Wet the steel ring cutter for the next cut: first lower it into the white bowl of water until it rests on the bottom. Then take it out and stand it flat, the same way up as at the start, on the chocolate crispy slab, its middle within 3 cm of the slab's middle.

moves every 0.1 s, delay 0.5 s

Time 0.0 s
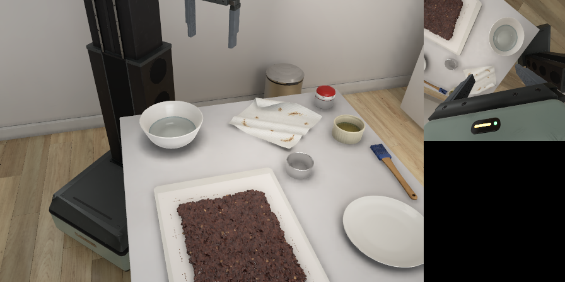C540 R500609478501600499416501554110e480542494

hold
R504500495498499500500
R509500488495497500500
R515499481491494501500
R521497474488492502500
R525496471487491502500
R527494471486490501500
R527492473486490501500
R527491474486490502500
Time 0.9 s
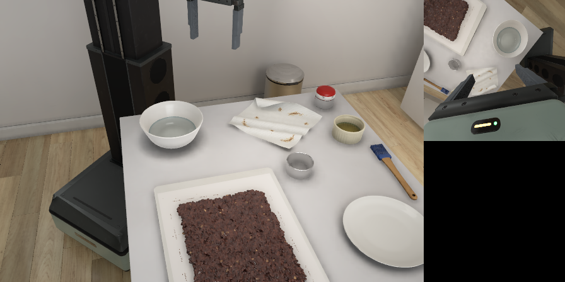C540 R504609473500600492413504549110e484542493

R528489475486489502500
R529488476487490502500
R530486478487490502500
R531485480486489502500
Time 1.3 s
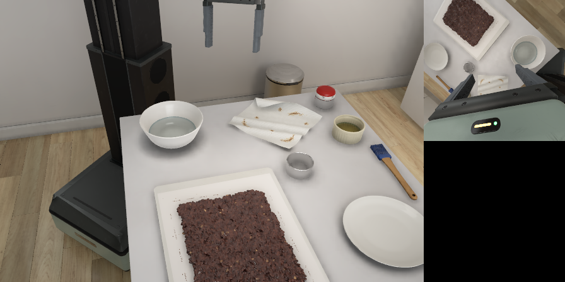C540 R516607460500596472407510534110e495542493

R531484481486489502500
R532483482487489502500
R533482484487489503500
R534481486487490503500
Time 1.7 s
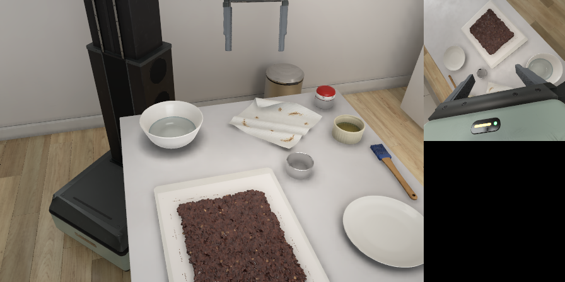C540 R527603450501590456402511519110e503542493

R532482489488490503500
R530483491489490503500
R524485493491493502500
R518488495493495501500
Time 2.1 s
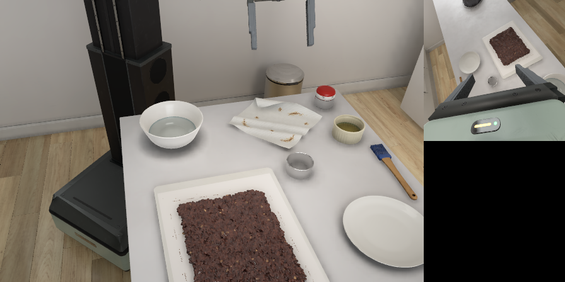C540 R543595441507578438400507498110e516543495

R511493498496496500500
R504497499
hold
hold
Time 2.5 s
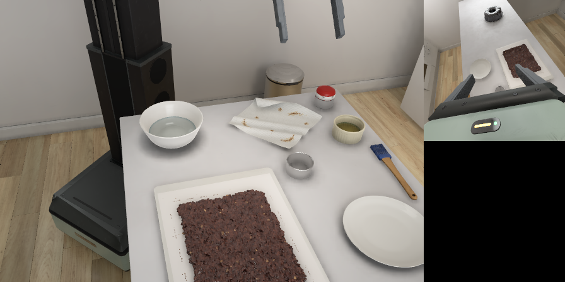C540 R556588437512568428401501484110e525543497

hold
hold
R500503500e501503501
R500508500e501508501
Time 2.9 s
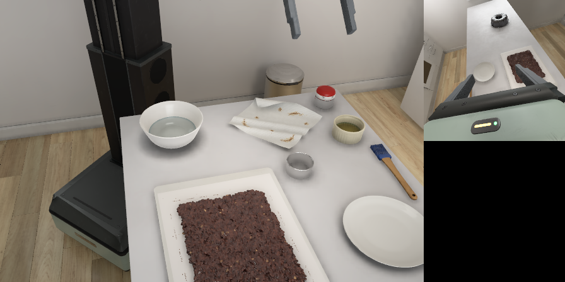C540 R559586436515565426402500481110e526543497

R500512500e501512501
R500515500e501515500
R500518500e501518500
R500522500e501520499
R500525500e501522499
R499528500e501522497
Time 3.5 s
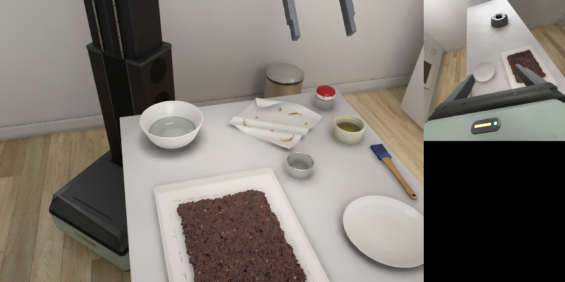C540 R559589436515565426402500481110e526546497

R499526500e501521498
R500525500498500500500e501521499
R501525500e502521499
R500524500e501521499
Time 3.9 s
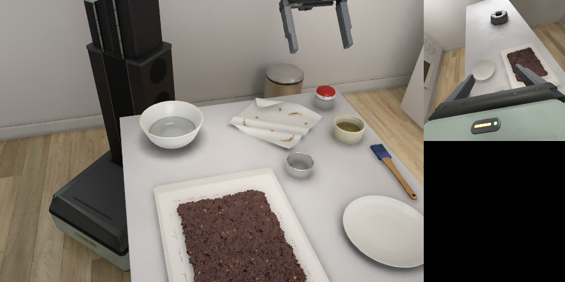C540 R559596436515565426402501481110e526552497

R500524500e500521500
R500524500e500521500
R500524500e500521500
R500524500e500521500
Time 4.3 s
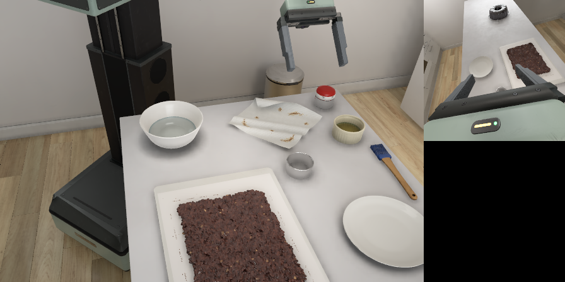C540 R559608436514567427402500481110e527565497

R500524500e500521500
R500525500e500521499
R500525500e500521499
R500525500e500521499
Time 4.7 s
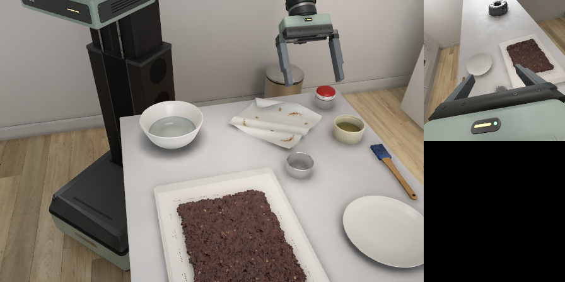C540 R559618436514566427402500481110e527575497

R500525500e500521499
R499524500e500521500
R499524500e500521500
R500524500e501521500
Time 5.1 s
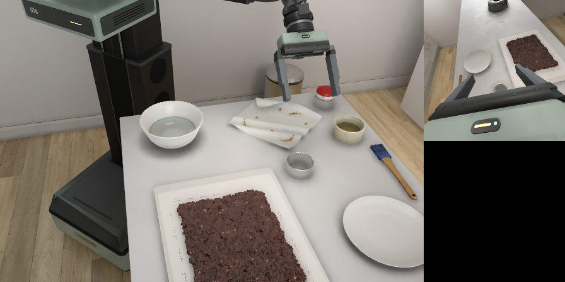C540 R559627436514566427402500481110e527582497

R500524500e501521500
R500524500e501521500
R500525500e501521499
R500525500e501521499
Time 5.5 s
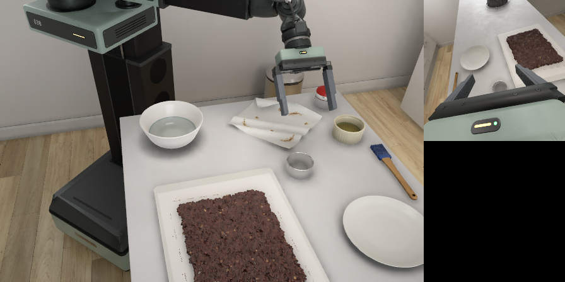C540 R559638436514566427402500481110e527595497

R500524500e501521500
R500524500e501521500
R500524500e501521500
R500525500e500521499
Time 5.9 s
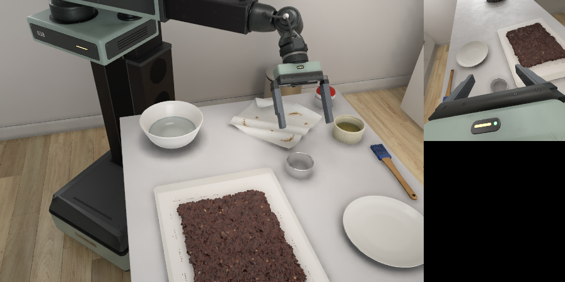C540 R559647436514566427402500481110e527602497

R500523500e500521500
R500521500e500522502
R500517500e500520503
R500512500e500514501
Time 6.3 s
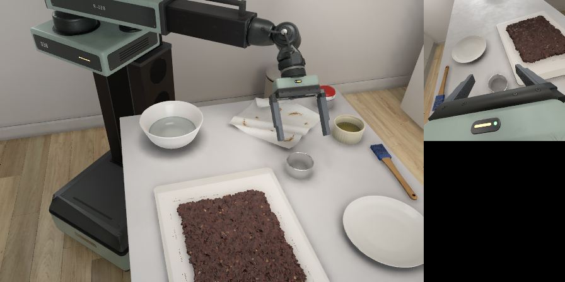C540 R559658436514566427402500481110e527615497

R499507500e500507500
hold
hold
R501504499503500501500
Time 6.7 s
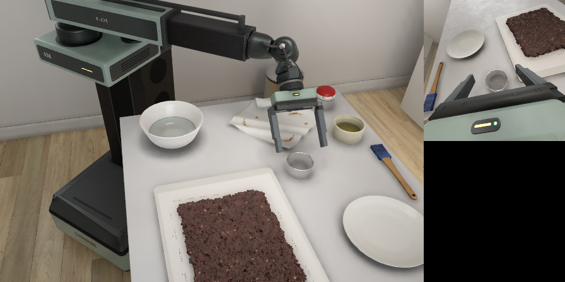C540 R559667436515566426402500481110e527624498

R501509498505500501500
R501512497507500501500
R501514497509500502500
R501514497509500502500
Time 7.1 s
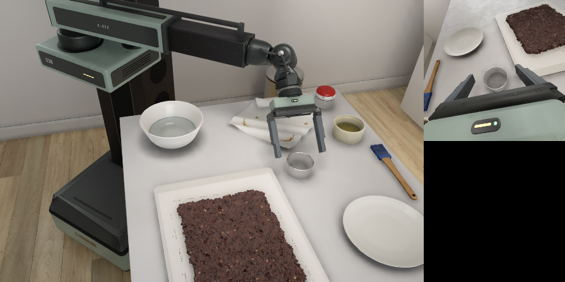C540 R559670436515565425402500481110e526626498

R501512497508500501500
R500509498506500501500
R500507499505500501500
hold
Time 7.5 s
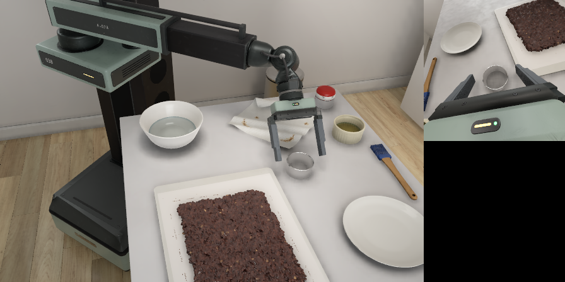C540 R559674435513571431402500481110e528626492

hold
hold
R500500500500500500460
R500500499500500500460
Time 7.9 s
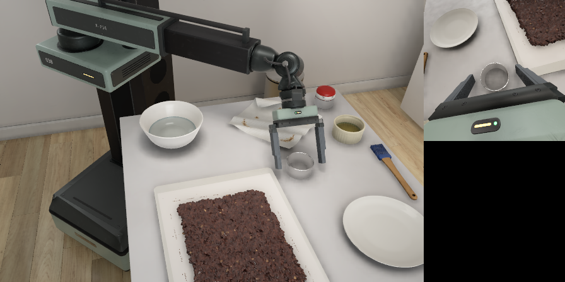C540 R560679434512578439402500481110e530626487

R500500500500500500460
R500500500
hold
hold
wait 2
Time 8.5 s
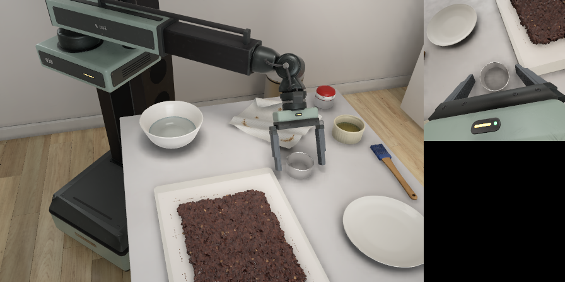C540 R560679434512579440402500481110e530626487

R500500500500500500483
hold
hold
R500500500500500500494
hold
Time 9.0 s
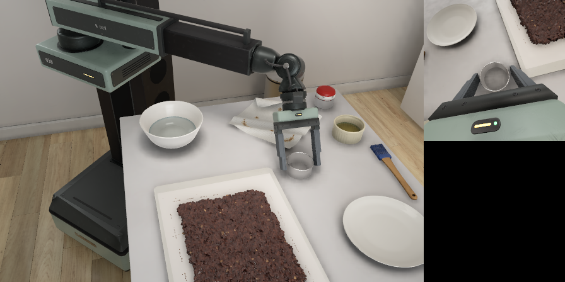C540 R560679434512579440402500481072e530626487

hold
R500498500
R500492500e500493500
R499484500e500485500
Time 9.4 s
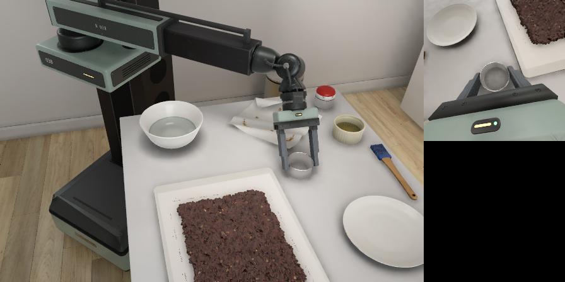C540 R560679434512579440402500481071e530626487

R499477500e500480501
R500473500e500478503
R500472500e500478503
R500473500e500479503
R500474500e500479501
R500475500e501479501
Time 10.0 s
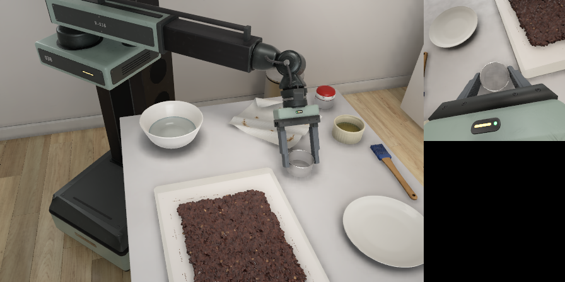C540 R560675434512579440402500481071e529620487

R500477500e501479500
R500482500e502479496
R500489500e501487497
R500497500
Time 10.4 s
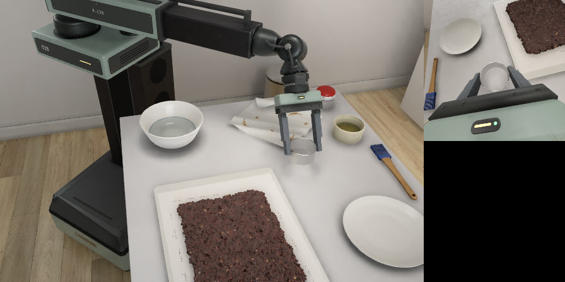C540 R560664434512578439402500481071e529610488

hold
hold
hold
R488500502500503500500
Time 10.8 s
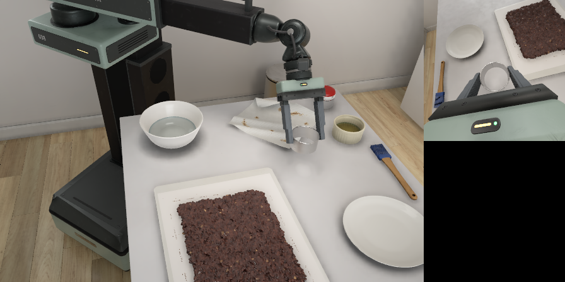C540 R560655434512579440402500481071e530602487

R475500505500507500500
R463499508500510500500
R456500510500511501500
R453500511500512501500
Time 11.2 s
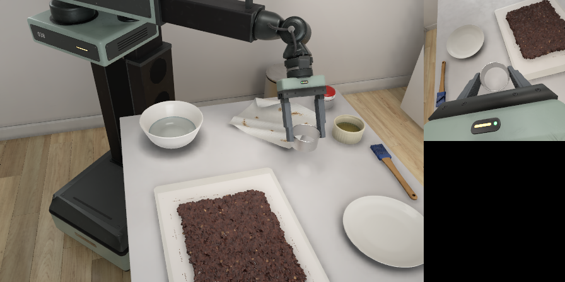C540 R560655434512579440402500481071e530602487

R452500513500513501500
R453500514500514501500
R453500514500513501500
R453500515500513501500
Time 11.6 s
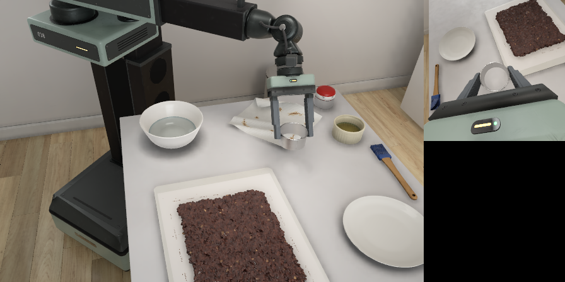C540 R547655437505579439400501492071e520602491

R453500517500513500500
R454500518500513500500
R454500519500513501500
R454500520500513501500
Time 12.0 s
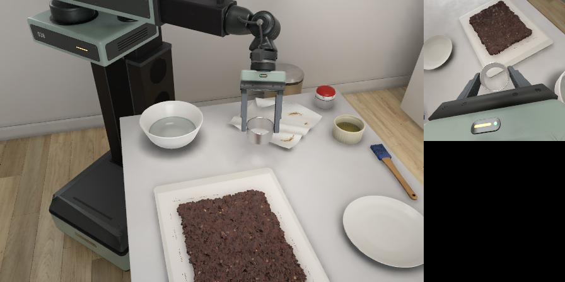C540 R527655443493579440401500511071e507602497

R455500520500513501500
R456500521500513501500
R456500522500513501500
R460500521500512501500
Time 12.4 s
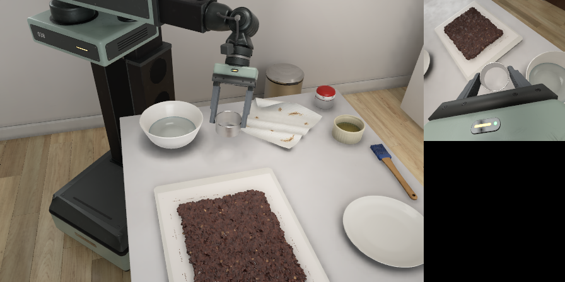C540 R506655451482579442405501530071e494602503

R465500519500511501500
R473500515500509501500
R481500511500506501500
R490500506
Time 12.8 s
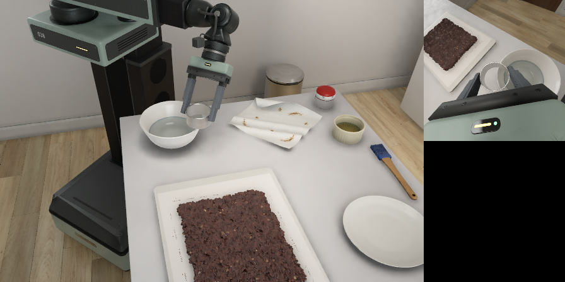C540 R486655460471579446412500548071e482602510

hold
hold
hold
R500505500e500505500
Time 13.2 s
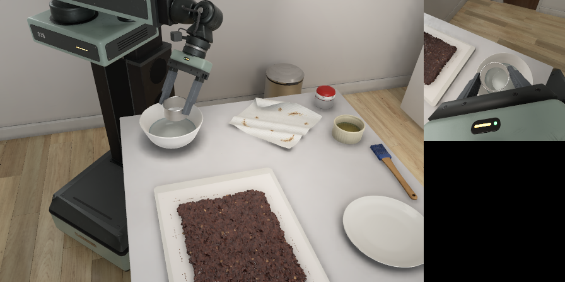C540 R472655468463579451420500560071e474602514

R500512500e500512500
R500519500e500518499
R500525500e499521498
R500528500e498522497
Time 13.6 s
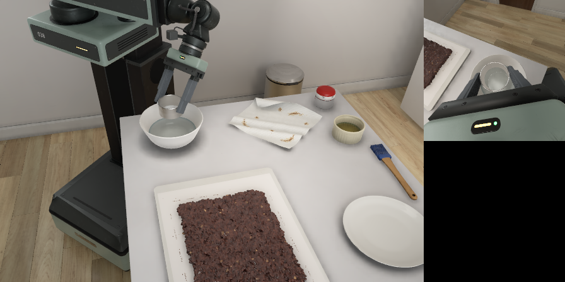C540 R470655469462579452421500561071e474602514

R500527500e498521498
R500526500e499521498
R500524500e500521499
R500523500e500521500
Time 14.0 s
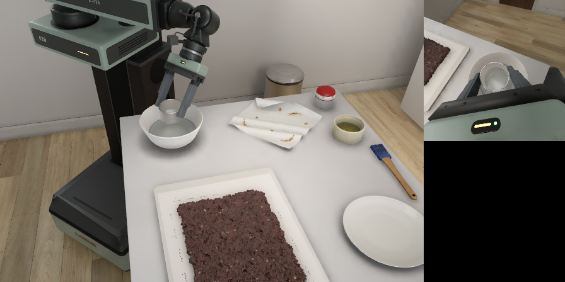C540 R470660469462579452421500561071e474607514

R500519500e502521502
R500512500e502514502
hold
hold
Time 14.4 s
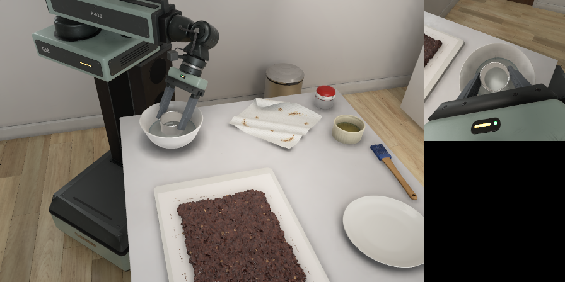C540 R470672469463580453421500561071e473619514

hold
hold
hold
hold
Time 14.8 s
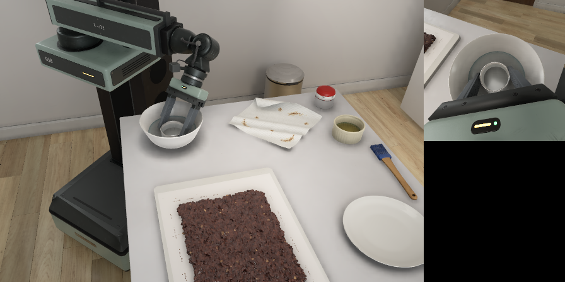C540 R470678469462579451421500561071e474626514

hold
hold
hold
R500500500
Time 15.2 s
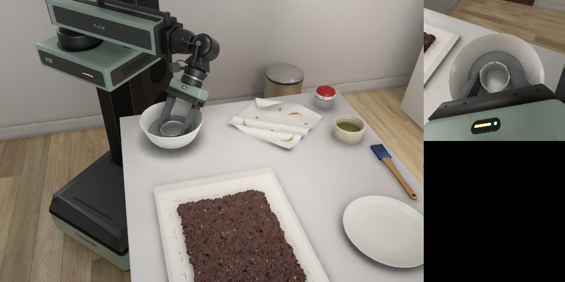C540 R470678469462579451421500561071e474625514

R500496500e500496499
R500489500e500489499
R500481500e501482500
R500475500e501478501
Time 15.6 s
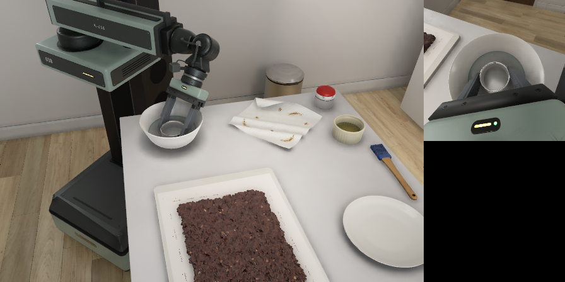C540 R470678469462579451421500561071e474625514

R500471500e502478503
R500473500e502478502
R500474500e501479501
R499475500e500479500
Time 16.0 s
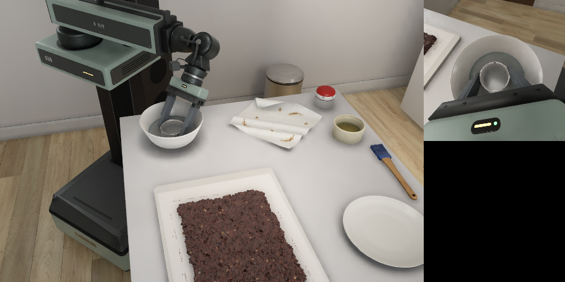C540 R470675469462579452421500561071e474621514

R499476500e500479500
R500480500e499479497
R500489500e499486497
hold
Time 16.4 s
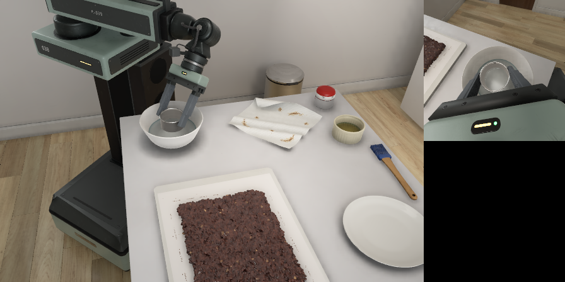C540 R471665469462578451421500561071e474613515

hold
hold
R501500498
R507500489500497500500
